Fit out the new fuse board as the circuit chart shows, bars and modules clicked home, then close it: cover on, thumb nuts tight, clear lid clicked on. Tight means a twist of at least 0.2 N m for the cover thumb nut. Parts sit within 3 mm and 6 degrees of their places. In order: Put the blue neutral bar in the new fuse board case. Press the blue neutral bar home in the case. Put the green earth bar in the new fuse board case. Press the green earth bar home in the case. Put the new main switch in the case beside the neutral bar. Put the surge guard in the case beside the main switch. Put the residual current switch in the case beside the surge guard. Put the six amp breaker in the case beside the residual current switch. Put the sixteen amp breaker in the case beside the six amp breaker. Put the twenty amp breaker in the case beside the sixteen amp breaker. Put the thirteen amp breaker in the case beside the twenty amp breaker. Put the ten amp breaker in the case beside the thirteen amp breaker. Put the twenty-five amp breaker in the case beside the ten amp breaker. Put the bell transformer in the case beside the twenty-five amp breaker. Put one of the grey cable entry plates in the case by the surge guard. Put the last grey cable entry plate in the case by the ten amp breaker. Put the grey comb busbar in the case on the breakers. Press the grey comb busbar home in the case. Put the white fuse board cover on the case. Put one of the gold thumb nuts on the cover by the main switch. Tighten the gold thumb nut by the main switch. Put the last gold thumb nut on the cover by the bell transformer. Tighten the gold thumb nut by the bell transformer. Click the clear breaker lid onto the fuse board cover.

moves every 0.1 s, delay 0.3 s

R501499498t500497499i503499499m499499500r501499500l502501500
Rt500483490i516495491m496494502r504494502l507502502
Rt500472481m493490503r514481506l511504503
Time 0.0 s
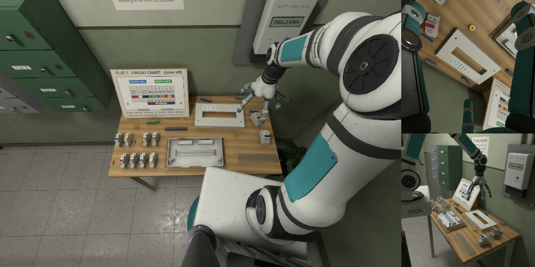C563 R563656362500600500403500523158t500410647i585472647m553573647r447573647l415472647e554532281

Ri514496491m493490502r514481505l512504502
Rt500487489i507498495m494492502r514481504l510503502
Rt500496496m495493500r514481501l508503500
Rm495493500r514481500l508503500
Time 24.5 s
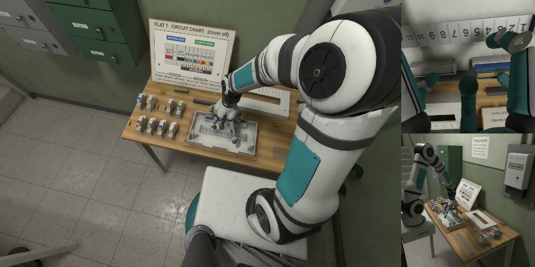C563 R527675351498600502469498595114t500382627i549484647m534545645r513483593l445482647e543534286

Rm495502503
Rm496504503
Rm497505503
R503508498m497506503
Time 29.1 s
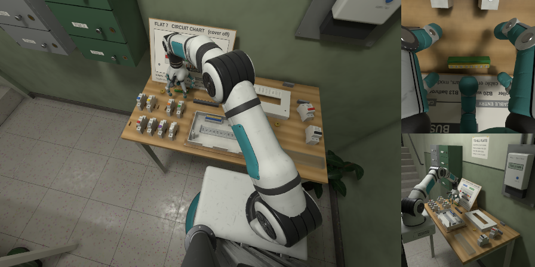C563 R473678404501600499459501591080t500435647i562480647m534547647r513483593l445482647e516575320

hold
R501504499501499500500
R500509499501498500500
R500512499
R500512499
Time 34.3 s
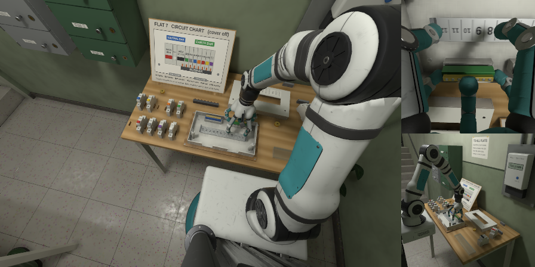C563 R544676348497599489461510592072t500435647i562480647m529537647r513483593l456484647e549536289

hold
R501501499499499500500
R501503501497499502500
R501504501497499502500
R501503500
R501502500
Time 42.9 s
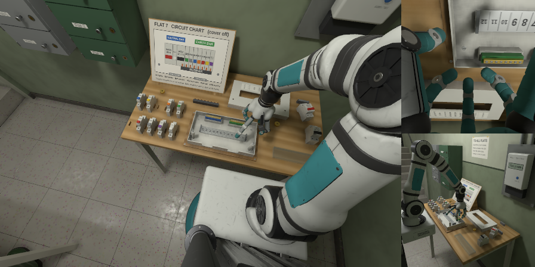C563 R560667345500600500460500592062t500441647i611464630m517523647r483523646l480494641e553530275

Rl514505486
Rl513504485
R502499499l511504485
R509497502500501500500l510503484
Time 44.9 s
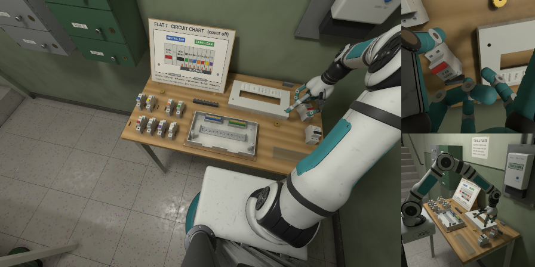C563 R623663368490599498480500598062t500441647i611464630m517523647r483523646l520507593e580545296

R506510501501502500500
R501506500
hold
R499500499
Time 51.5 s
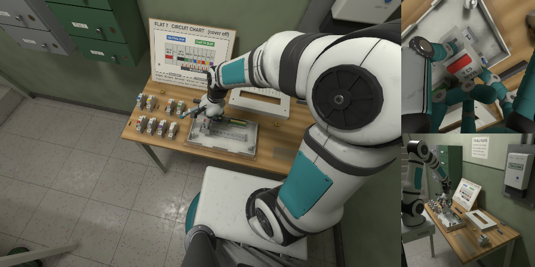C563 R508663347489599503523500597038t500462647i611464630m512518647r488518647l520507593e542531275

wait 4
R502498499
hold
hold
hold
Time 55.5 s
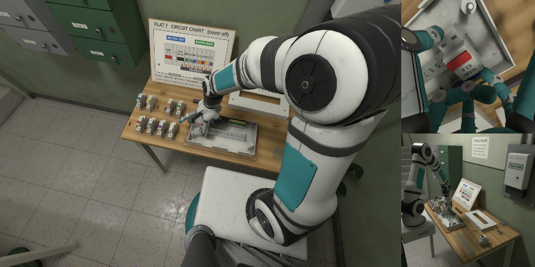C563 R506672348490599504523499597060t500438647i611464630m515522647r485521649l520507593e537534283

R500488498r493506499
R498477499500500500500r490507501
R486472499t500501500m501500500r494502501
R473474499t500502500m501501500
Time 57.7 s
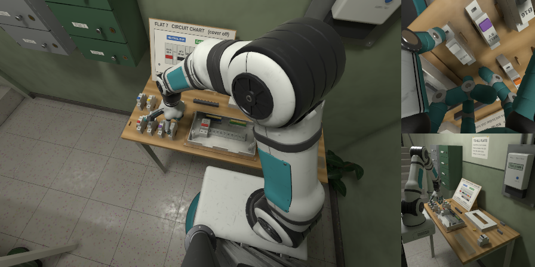C563 R468668348489599503523500597054t500440647i611464630m513519648r487518648l520507593e523539286

hold
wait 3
R501504500
R502509501
R502513501
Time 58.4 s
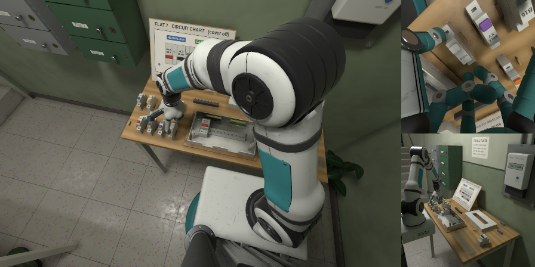C563 R468668348489599503523500597046t500440647i611464630m510514647r490514647l520507593e523539286

R501513499
R500511497
R500507497
hold
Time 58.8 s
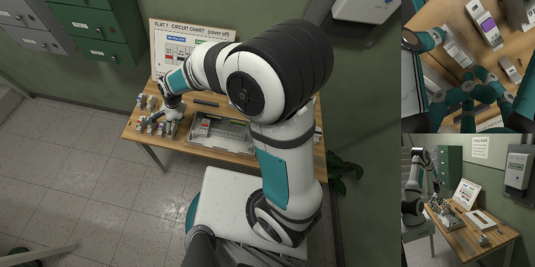C563 R468673348489599503523500597046t500440647i611464630m510514647r490514647l520507593e522540288

R501500499
hold
hold
Rt500512500m494492499r506492499
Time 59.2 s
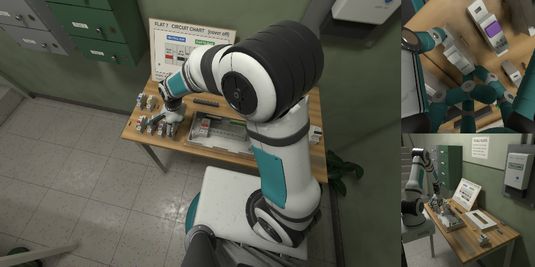C563 R468676348489599503523500597046t500440647i611464630m510514647r490514647l520507593e521542289

Rt500515500
Rm495492499r505492499
Rt500506499
Rt500509498m496496497r504496497
Rt500513497m493493495r506493495
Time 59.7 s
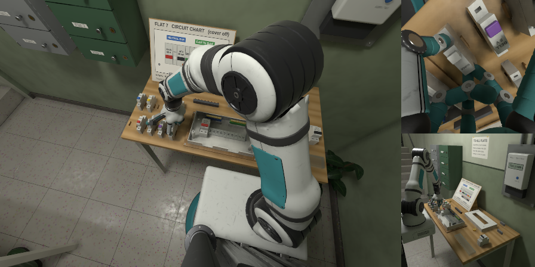C563 R468676348489599503523500597031t500450647i611464630m507509647r493509647l520507593e521542289

Rt500516496m491490492r509491493
Rt500519495m489488490r511488491
Rt500522494m487486488r513486488
Rt500524493
Rt500526492m487486488r513485488
hold
R501497499
R501488499
R501476499
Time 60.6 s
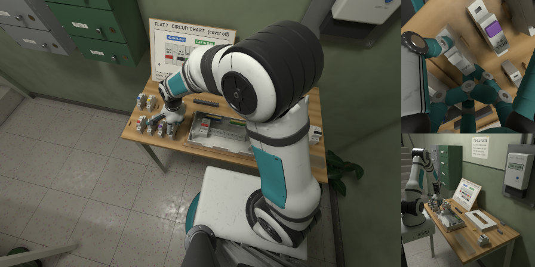C563 R468676348489599503523500597028t500453647i611464630m506508647r494508647l520507593e521542289

R504464499
R509458499
R523460499
R537466499
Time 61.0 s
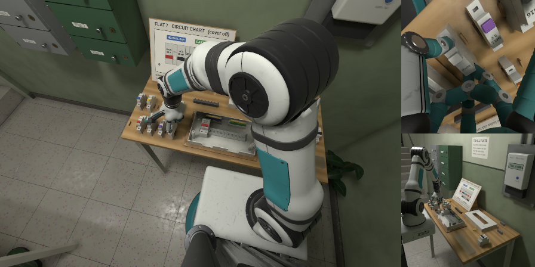C563 R469669348489599503523500597029t500454647i611464630m506509647r494509648l520507593e523540286

R546474499
R549480500
R550483500
R551483500
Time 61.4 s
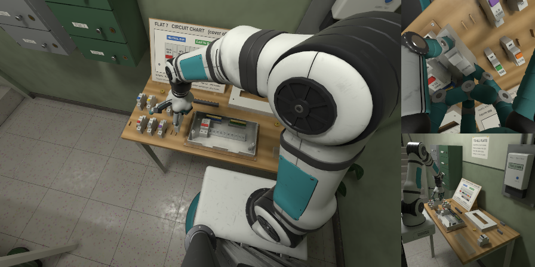C563 R480653348489599503523500597029t500454647i611464630m506509647r494509648l520507593e533533277

R552486500
R549493500
R537515499
R523535499
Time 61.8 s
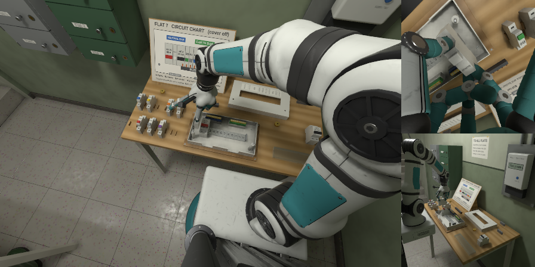C563 R502645348488599503523500597029t500454647i611464630m506509647r494509648l520507593e543529268

R511540500
R504533500
R501523499
R501515498
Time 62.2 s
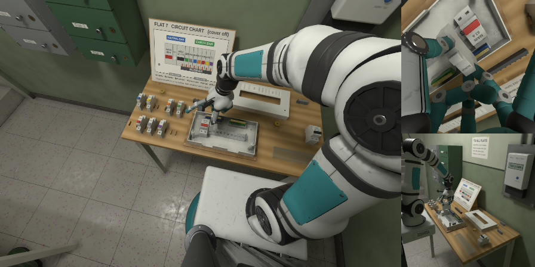C563 R515654348489599502523500597029t500454647i611464630m506509647r494509648l520507593e546529268

R501507498
hold
hold
R497503499
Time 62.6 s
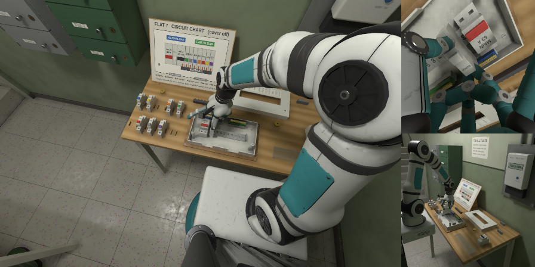C563 R516664348489599502523500597029t500454647i611464630m506509647r494509648l520507593e544531275

R494509498501500499500
R495511499
R497511499
R499509500
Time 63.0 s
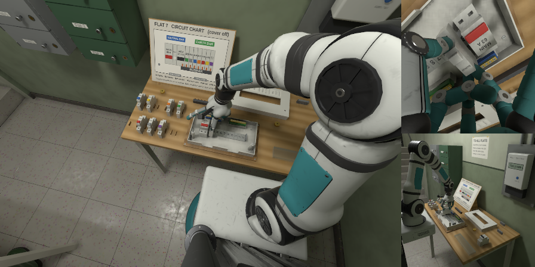C563 R515666348489599503523500597029t500454647i611464630m506509647r494509648l520507593e543531276

R499509499
R499508500
R500509500
R501512500t500502500m497495497r503495497
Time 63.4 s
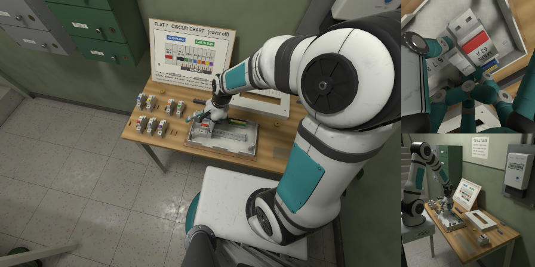C563 R513671348490599503523499597029t500454647i611464630m506509647r494509648l520507593e541532280

R501514499m495491495r505491495
R501512499t500505500m493489493r506489493
Rt500510499m495494496r508489492
R501505497t500515498m496497497r509488491
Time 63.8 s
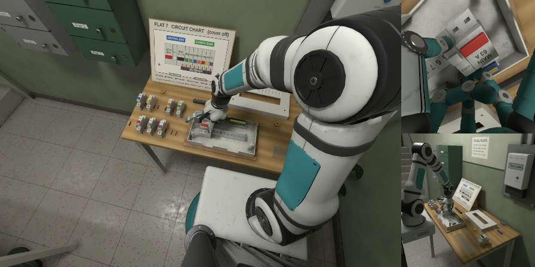C563 R513673349490599503523499597029t500451647i611464630m506508647r494507647l520507593e540533283

R501500497t500520497m493496496r511488490
R500499497
hold
R501500499t500506498m497496498r503496498
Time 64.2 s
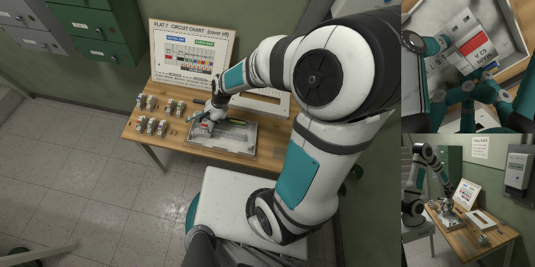C563 R513672349490599502523500597029t500451647i611464630m507507647r495506646l520507593e540534283

Rt500508497m497496498r504493496
Rt500492499m505508501r496505500
Rt500478498r495508501
Rt500468496m505508501r495508501
Rt500483499m505508500r495508500
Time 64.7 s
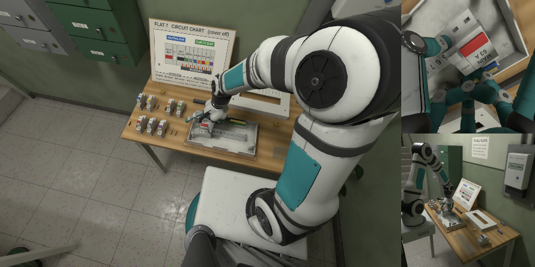C563 R513672348490599503523499597030t500451647i611464630m507508648r494508647l520507593e540533282

Rt500502501m506508500r495508500
Rt500512503m506508500r495508500
Rt500511502m504505499r494509500
Rr495505501
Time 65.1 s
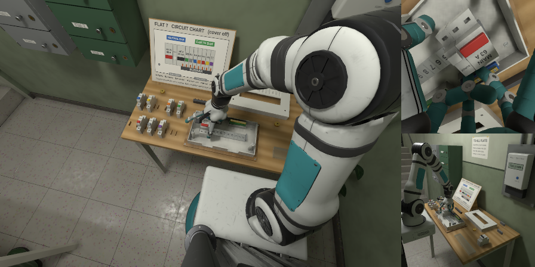C563 R513672348490599503523499597060t500425645i611464630m512517648r490515646l520507593e540533282

Rt500504500m500500499r497503501
Rt500503499r499500500
hold
hold
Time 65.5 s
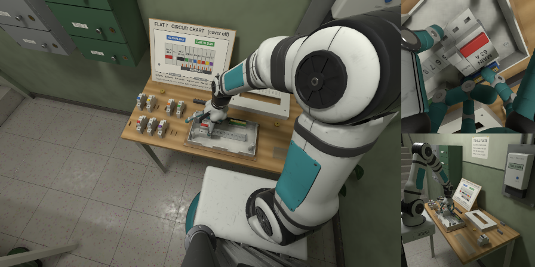C563 R513673348490599503523499597064t500437647i611464630m517523647r484523647l520507593e540533282

Rt500501500
R502498499
R508494498
R517490498
R530491497500501500500
R540494497
R546497496500501500500
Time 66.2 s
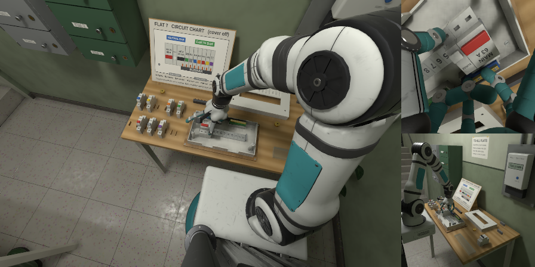C563 R514672348490599503523499597061t500441647i611464630m517523647r483523647l520507593e541533281

R549498496
R550499495500501500500
R551498496
R551498496500501499500
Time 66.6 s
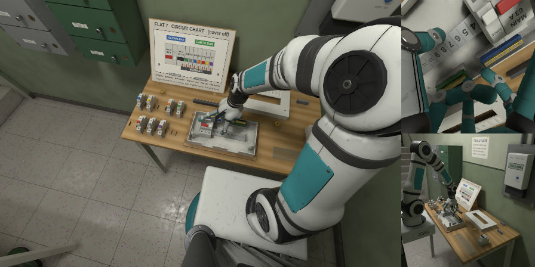C563 R530669347489599504524499597061t500441647i611464630m517523647r483523647l520507593e547531277

R551498495500502499500
R551498495
R551498496
R551499496499501499500
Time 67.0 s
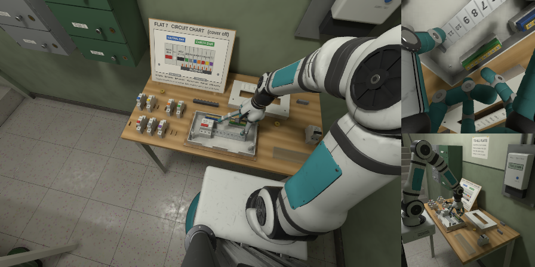C563 R552668345489599504526499597061t500441647i611464630m517523647r483523647l520507593e553530275

R551499496
R551498496500501499500
R551498496500501499500
R551498496
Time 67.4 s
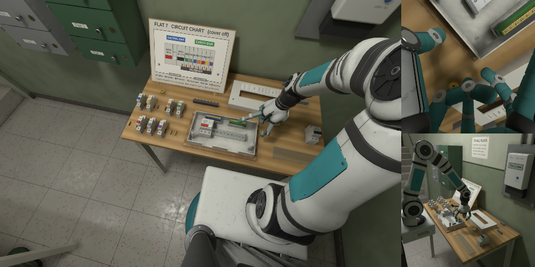C563 R574668343489599504528500596061t500441647i611464630m517523647r483523647l520507593e559531276

R551498496500501499500
R551498496500502499500
R550498496
R550498496
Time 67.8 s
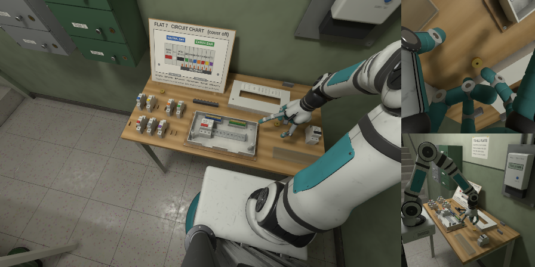C563 R596667342489599504529500596061t500441647i611464630m517523647r483523647l520507593e567533278

R549499496500501500500
R541500496
R532500497500501499500
R521502498
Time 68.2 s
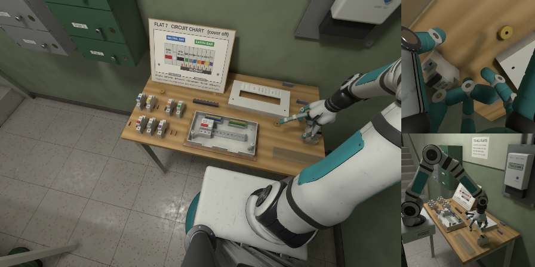C563 R618666340489599504530500595061t500441647i611464630m517523647r483523647l520507593e576536280

R512504498
hold
hold
hold
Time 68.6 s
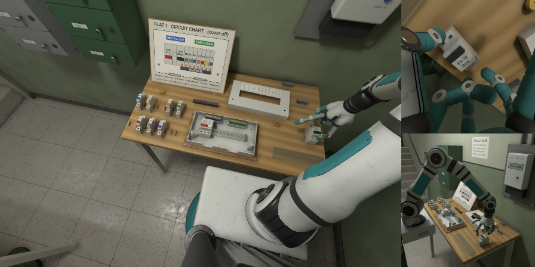C563 R633667339489599504532500595061t500441647i611464630m517523647r483523647l520507593e583540282

hold
hold
R499500499
hold
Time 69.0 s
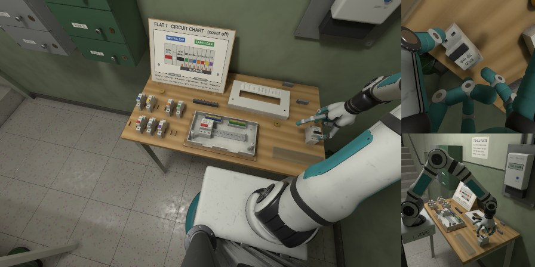C563 R634668339489599504532500595061t500441647i611464630m517523647r483523647l520507593e584540283

hold
hold
R499504500500497500500
R498509501500494500500
R499512501500494500500
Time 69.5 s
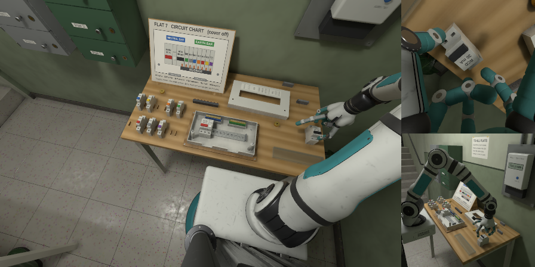C563 R634668339489599504532500595061t500441647i611464630m517523647r483523647l520507593e584540283

R499513500500496500500
R499511498500498500500
R499508497
hold
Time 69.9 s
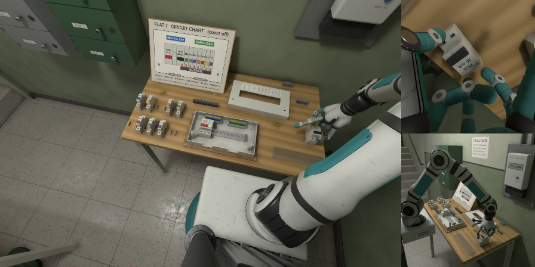C563 R633673339489599503525500597061t500441647i611464630m517523647r483523647l520507593e586542285

hold
hold
Rt500522500m495493500r505493500
hold
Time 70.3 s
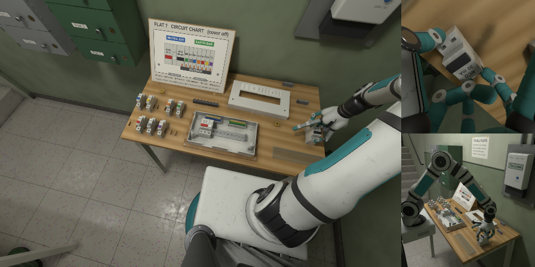C563 R633676339489599503523500597061t500441647i611464630m517523647r483523647l520507593e587543286

hold
hold
Rt500507499m498497499r502497499
Rt500510498m497496498r502496499
Rt500513497m497495497r503495498
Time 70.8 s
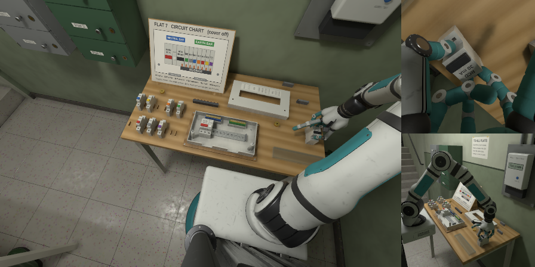C563 R633676339489599503524500597040t500460647i611464630m513518647r487518647l520507593e587543286

Rt500514496m496494496r504493497
Rt500515495m496492495r504492496
Rt500516495m496490495r504490495
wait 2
R498489499
R495478499
R483475499
R469478500
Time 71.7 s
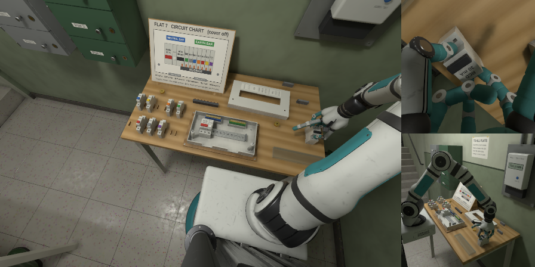C563 R633676339489599503524500597038t500463647i611464630m512519647r488518647l520507593e587543286

R457484501
R451490501
R450493501
R450493501
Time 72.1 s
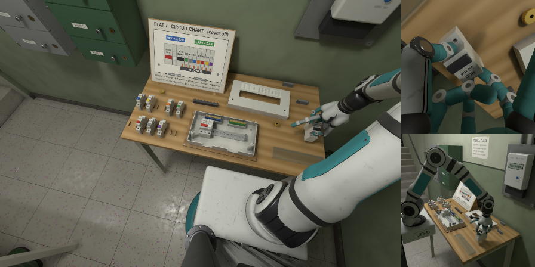C563 R626667339489599503524500597038t500463647i611464630m512519647r488518647l520507593e579538281

R450494501
R450494501
R450493501
R450493501
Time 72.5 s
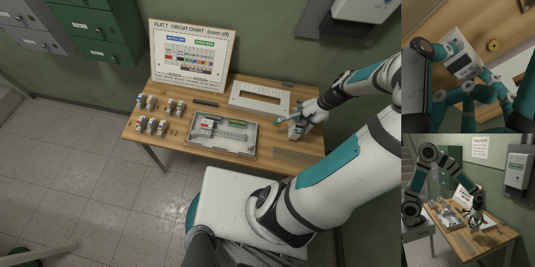C563 R604663340490599503524500597038t500463647i611464630m512519647r488519647l520507593e568532276

R450494500
R450494501
R450493501
R450493501
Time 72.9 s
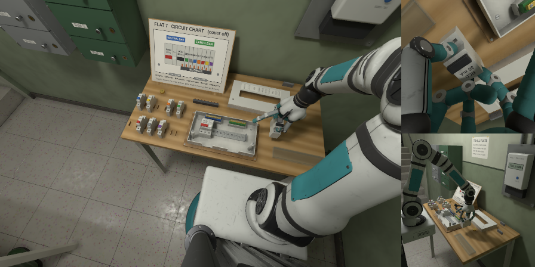C563 R582661341490599503524500597038t500463647i611464630m512519647r488518647l520507593e559530271

R450493502
R451494501
R451494501
R450494502
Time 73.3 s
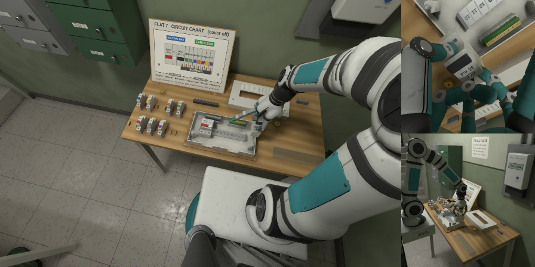C563 R560659342490599503524500597038t500463647i611464630m512519647r488519647l520507593e553528266

R450495502
R453499501
R464508501
R478515501
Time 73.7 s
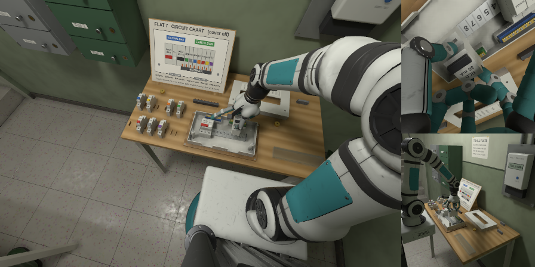C563 R538657343490599503524500597038t500463647i611464630m512519647r488519647l520507593e550528264

R490516501
R498512500
R501506500
hold
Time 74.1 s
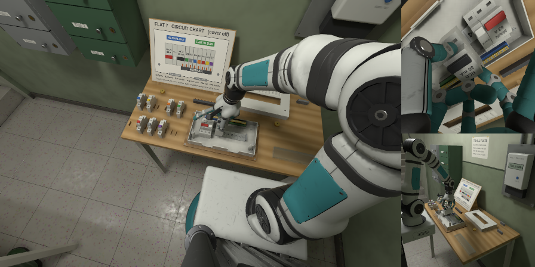C563 R522660344490599503524500597038t500463647i611464630m512519647r488519647l520507593e546529269

hold
R501498499
hold
hold
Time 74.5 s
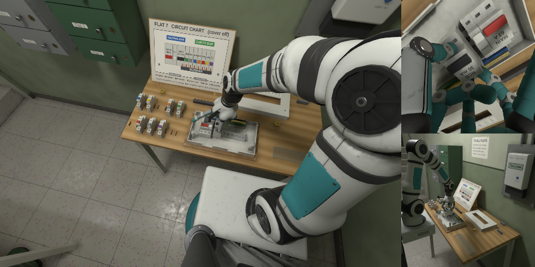C563 R521664344489599503524500597038t500463647i611464630m512519647r488519647l520507593e545530272

hold
R502499499
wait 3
R497503498499500499500
R494508498
R494511499
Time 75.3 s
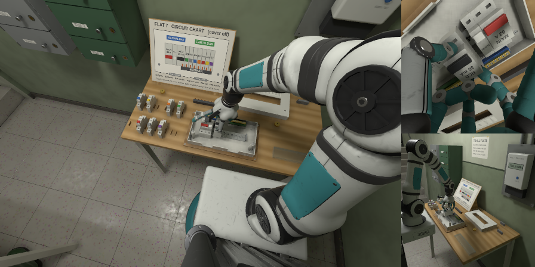C563 R521664344489599503524500597038t500463647i611464630m512519647r488519647l520507593e546530272

R496511499
R498509499
R499508499
R500508499
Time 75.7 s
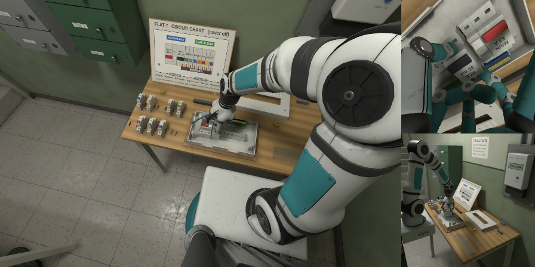C563 R519667344490600502524501597038t500463647i611464630m512519647r488519647l520507593e544531275

R501509499t500501499m500496500r500496499
R501512499t500501498m500494499r500494498
R501513499t500502497m499492498r500493498
R501511498t500506497m499492498r499493500
